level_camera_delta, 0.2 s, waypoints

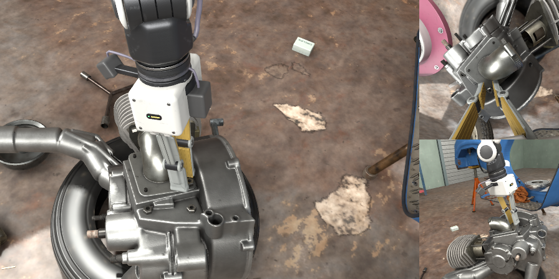R 16 535 342, 17 97 -17, 28 12 95, 18. Camera 871, 8 79 60, 99 -10 0

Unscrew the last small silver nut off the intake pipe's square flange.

R501500498498478506489
